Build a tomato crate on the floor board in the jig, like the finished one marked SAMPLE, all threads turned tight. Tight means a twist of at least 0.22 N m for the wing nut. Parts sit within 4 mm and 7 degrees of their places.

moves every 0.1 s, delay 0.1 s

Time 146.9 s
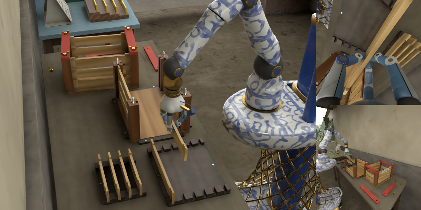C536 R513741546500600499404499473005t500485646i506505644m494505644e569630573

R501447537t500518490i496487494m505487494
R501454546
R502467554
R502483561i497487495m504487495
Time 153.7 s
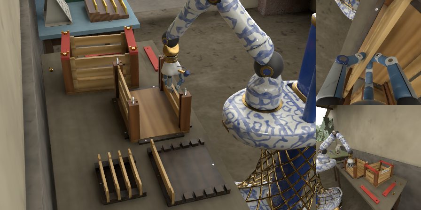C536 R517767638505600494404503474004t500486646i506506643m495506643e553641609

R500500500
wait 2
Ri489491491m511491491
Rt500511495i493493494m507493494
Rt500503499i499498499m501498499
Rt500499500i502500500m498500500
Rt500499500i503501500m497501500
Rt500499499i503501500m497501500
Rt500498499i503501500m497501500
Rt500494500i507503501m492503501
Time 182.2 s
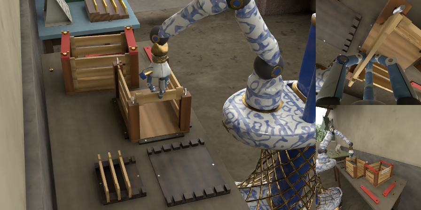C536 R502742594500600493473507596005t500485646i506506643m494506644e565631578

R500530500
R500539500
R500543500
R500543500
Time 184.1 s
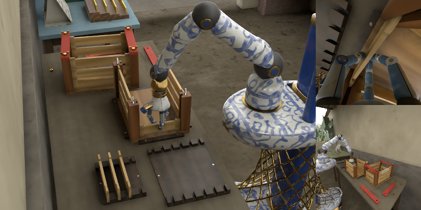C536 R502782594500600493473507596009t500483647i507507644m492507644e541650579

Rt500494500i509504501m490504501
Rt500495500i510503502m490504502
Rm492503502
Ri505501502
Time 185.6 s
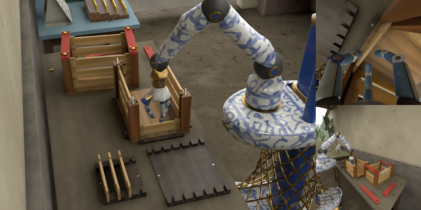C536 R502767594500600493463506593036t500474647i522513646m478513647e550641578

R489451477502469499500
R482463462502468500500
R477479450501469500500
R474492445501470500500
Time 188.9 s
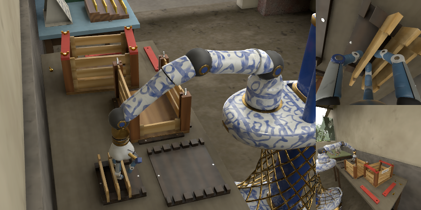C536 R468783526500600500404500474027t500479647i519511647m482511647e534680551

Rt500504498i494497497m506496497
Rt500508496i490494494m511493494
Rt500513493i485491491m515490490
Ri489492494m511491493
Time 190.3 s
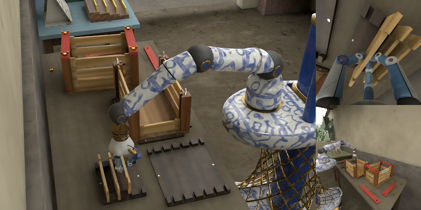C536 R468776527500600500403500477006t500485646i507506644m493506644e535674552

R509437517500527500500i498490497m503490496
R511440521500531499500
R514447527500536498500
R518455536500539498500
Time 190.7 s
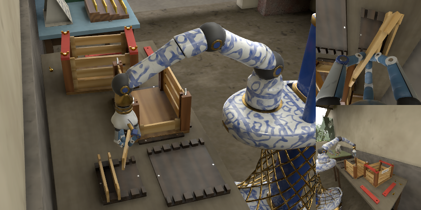C536 R471750534499600499401499514006t500485646i507505644m493505644e544656556

R523463546501539499500t500515492i499490497m502490497
R527471553501536499500
R529478557500532499500
R530484560500529499500
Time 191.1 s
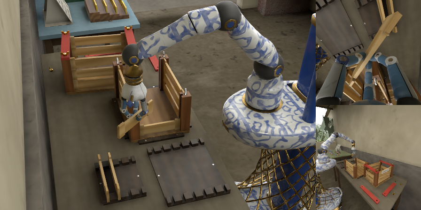C536 R481734553499600499424500565006t500485646i507505644m493505644e556641563

R531489561501527499500
R530492559501525499500
R529495557501522498500t500516491i500490497m501489496
R524498548501517498500
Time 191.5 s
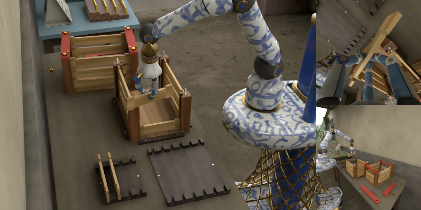C536 R494729578499600499455501590006t500485646i507505644m493505644e568631573

R517499534500511499500
R510500520500507499500
R504500509
hold
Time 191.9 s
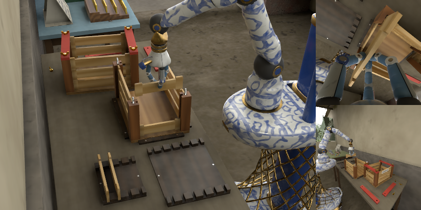C536 R502728593500600498473502596006t500485646i507505644m493505644e572627578

R500500500501500500500
hold
hold
R500504500500500497500e493504494
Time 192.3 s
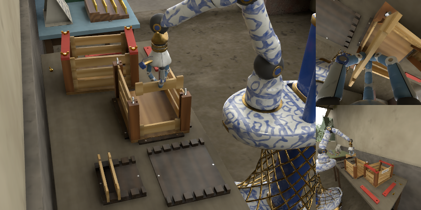C536 R502728594500600499474501597006t500485646i507505644m493505644e572627578

R500509501500500495500
R499511501500501494500
R499510501499501495500
R500509500499500497500
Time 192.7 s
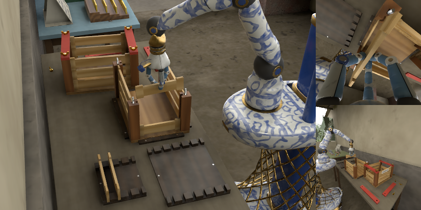C536 R502731594506600499474502597006t500485646i507505644m493505644e568630576

R500508500
R501506500500499500500
R501505499
R500504499501499500500
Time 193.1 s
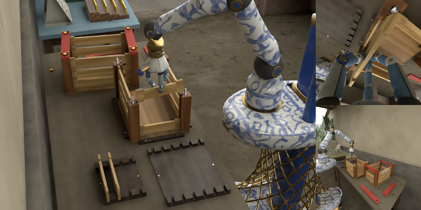C536 R502735594509600498474504597006t500485646i507505644m493505644e565632575

R499504499501499499500
R498504500500499500500t500514494i491494494m510494493
R498504502499500501500
R499504502499500503500
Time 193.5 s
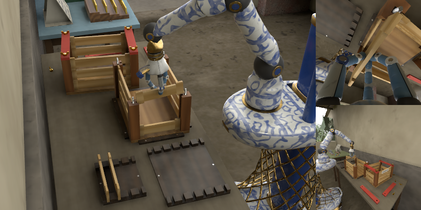C536 R502737594509600499473503596006t500485646i507505644m493505644e563633575

R500504500499500505500
R501503499499501504500
R501502499499502504500
R500503499499502504500m508491494
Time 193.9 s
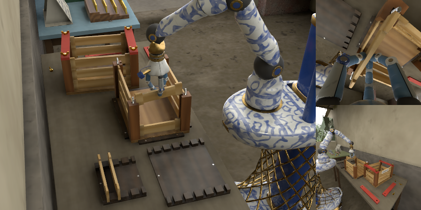C536 R501739594504600498473503596005t500486647i506506644m494506644e564632576

R501503498499502503500
R500504499499500502500
R499503501499499503500
R499501502499499502500
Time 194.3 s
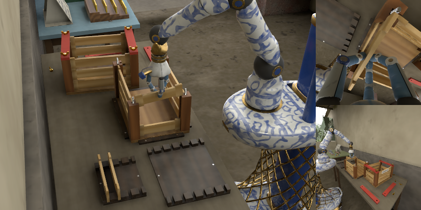C536 R501740593500600496475503597005t500486647i506506643m494506644e566631576

hold
R499500501
hold
R499500501500500501500
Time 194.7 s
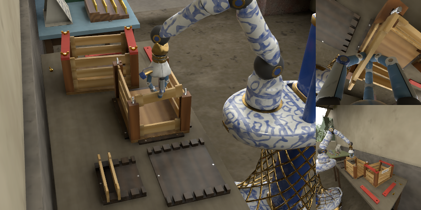C536 R502740594498600495474504596005t500486647i506506643m494506644e566631577

R502500501499500504500
R504500501498500507500
R504501501499500506500
R501504500
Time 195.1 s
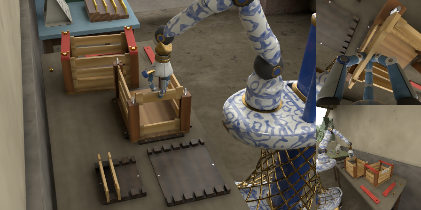C536 R502741594492599494474504596005t500486647i506506643m494506644e569629578

R500513500
R500523500
R499534500t500513493i493492494m508491494
R499542500
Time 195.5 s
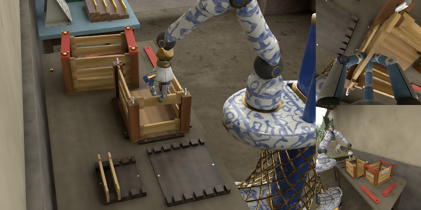C536 R502748594491599494474503596005t500486647i506506643m494506644e567630578

R500540500
R500532500
R500521500
R500513500
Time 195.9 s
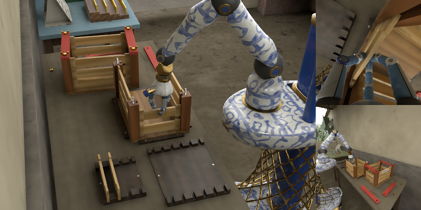C536 R502764594491599494474503596005t500486647i506506643m494506644e556637578

R500507500
hold
hold
hold
Rt500507496i497496497m504495497
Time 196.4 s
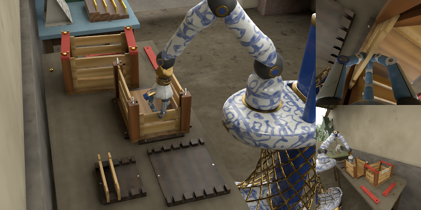C536 R502766594491599494474503596006t500485646i507506643m494506644e553639579

Rt500499500i499500500m501500500
Ri501500500m499500500
Rt500499500i501501500m498501500
Rt500499500i502501500m498501500
Rt500498500i502501500m497501500
Rt500494499i509504501m490504501
Rt500495500i510504502m490504502
Ri508503502m492503502
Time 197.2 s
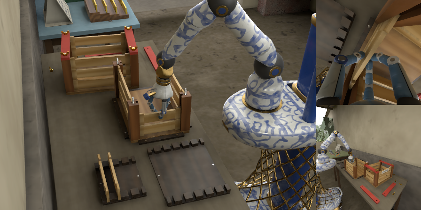C536 R502766594491599494474503596015t500481647i511508644m489509644e553638579

hold
Ri503500501m497500501
Ri502500501
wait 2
R500489500t500497500i503502500m497502500
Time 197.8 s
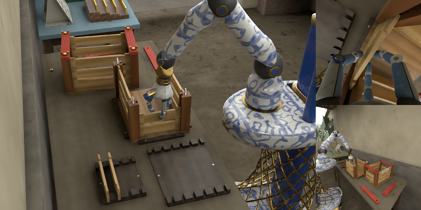C536 R502766594491599494474503596029t500477647i520511646m480511646e553638579

R500476500500498500500
R500464499500488499500
R498460495501477498500
R491467479502470498500
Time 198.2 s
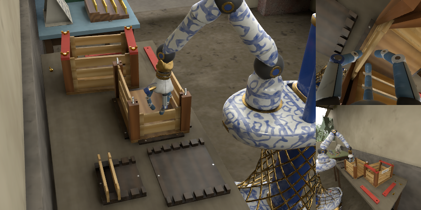C536 R502757593491599493466504594035t500474647i522513646m478513646e559634579

R484479462503466498500
R480491451503464498500
R478499448503463499500
R478504446503464499500
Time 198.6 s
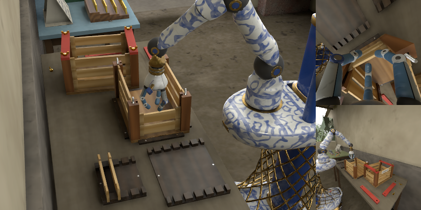C536 R497747579497600494426502567036t500474647i522513647m477513647e561634575

R478507443503464500500
R478509444502466500500
R480510449501471501500
R485508462501479501500
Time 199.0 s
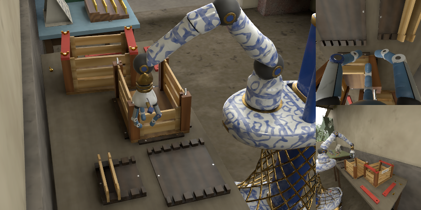C536 R487750556501600499402501520036t500474647i522513647m477513647e554642566

R491505475501487501500
R496503488500494501500
hold
hold
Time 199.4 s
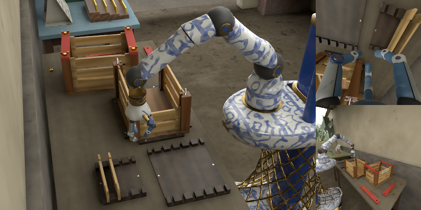C536 R483753544500600500400500498036t500474647i522513647m477513647e550647561

hold
hold
hold
B503500500
B510500500
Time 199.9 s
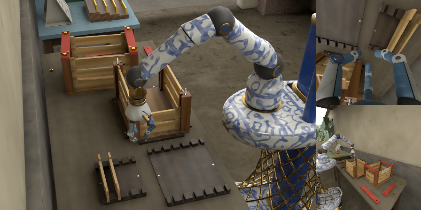C536 R483753544500600500400500498036t500474647i522513647m477513647e550647561

B519501500
B527501500
R499500500 B531501500
B530501500
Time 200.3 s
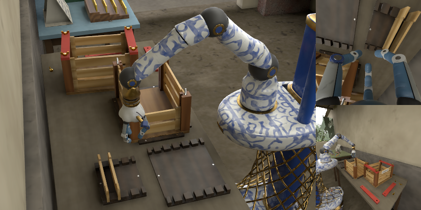C536 R475753542500600500400500498036t500474647i522513647m477513647e543647559

B524501500
B515501500
hold
hold
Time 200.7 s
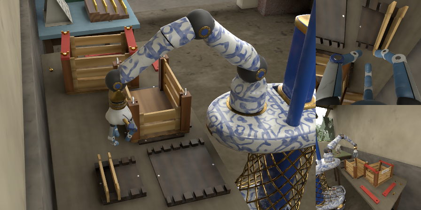C536 R465753539500600500400500498036t500474647i522513647m477513647e533647556

hold
hold
R496507491500496500500
R493514481500492500500
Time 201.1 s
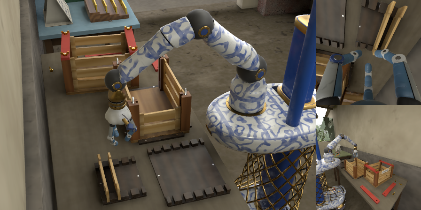C536 R465753539500600500400500498036t500474647i522513647m477513647e533647556

R489522471500488500500
R487526465500486500500
R489523469500488500500
R492516478500491501500
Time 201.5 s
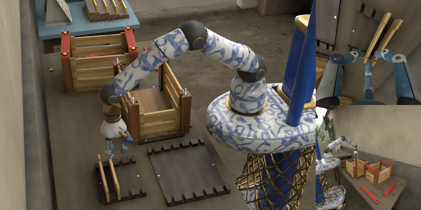C536 R461761527501600500402501482036t500474647i522513647m477513647e527657550

R496508489499495501500
hold
hold
hold
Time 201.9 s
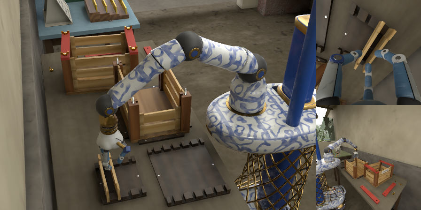C536 R459766521500600500404500474036t500474647i522513647m477513647e524662548

hold
R499509504
R497521507
R497531506
